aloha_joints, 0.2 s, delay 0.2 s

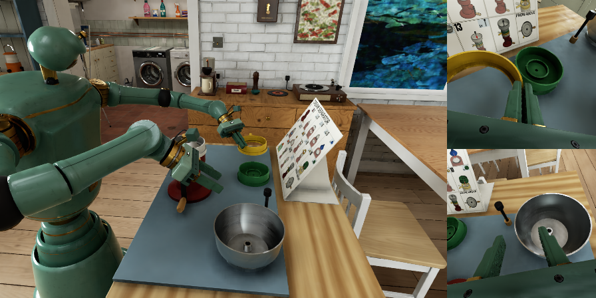R joints 105 51 -88 109 -149 71 39, 654 -209 203, 78 14 -60, 17 -99 -1, 50. L joints 84 46 -74 74 -86 42 -45, 717 222 102, 59 -60 -54, -71 -70 0, 3. Torso joints 239. Base. Camera 720 -783 593, -8 89 -45, 100 9 1
[1.458, 0.805, -1.291, 1.290, -1.501, 0.735, -0.781, 0.03, 1.836, 0.895, -1.530, 1.907, -2.606, 1.241, 0.683, 0.46, 0.239, 0.000, 0.000, 0.000]

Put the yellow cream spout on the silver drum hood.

[1.683, 0.864, -1.435, 1.667, -2.096, 0.767, 0.111, 0.00, 1.836, 0.895, -1.530, 1.906, -2.606, 1.241, 0.683, 0.46, 0.239, 0.000, 0.000, 0.000]
